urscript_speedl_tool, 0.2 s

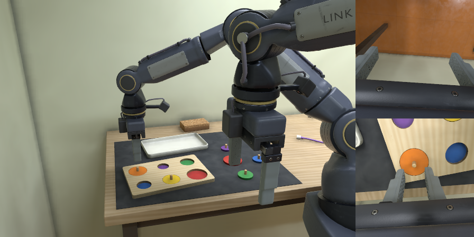R -125 403 787, 0 100 0, 21 0 -98, 30. L 114 261 430, 0 100 0, 21 0 -98, 110. Camera 1273, 0 35 94, 100 1 0

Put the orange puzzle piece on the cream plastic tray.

speedl(in_tool([-0.002, -0.002, 0.017, 0.00, 0.00, 0.00]), a=5) # right
rq_move(186) # right
speedl(in_tool([0.000, 0.000, 0.000, 0.00, 0.00, 0.00]), a=5) # left
rq_move(0) # left
